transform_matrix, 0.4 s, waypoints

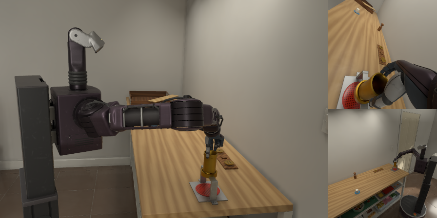R 532 -191 181, -1 -1 -100, 82 57 -1, 63, tips 12 1 105, 20 76 105, 5 77 105, -8 33 55, -18 33 49. Base. Camera -157 -1006 627, 48 84 -25, 87 -48 4
matrix: -0.565 0.825 -0.005 0.532 0.825 0.565 -0.006 -0.191 -0.002 -0.008 -1.000 0.181; gripper: 0.063; thumb: 0.012 0.001 0.105; index: 0.020 0.076 0.105; middle: 0.005 0.077 0.105; ring: -0.008 0.033 0.055; little: -0.018 0.033 0.049
base: 0.000 0.000 0.000

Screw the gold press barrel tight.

matrix: -0.978 0.209 -0.006 0.533 0.209 0.978 -0.008 -0.191 0.004 -0.009 -1.000 0.181; gripper: 0.062; thumb: 0.012 0.002 0.105; middle: 0.005 0.078 0.105; ring: -0.008 0.034 0.055; little: -0.018 0.033 0.050
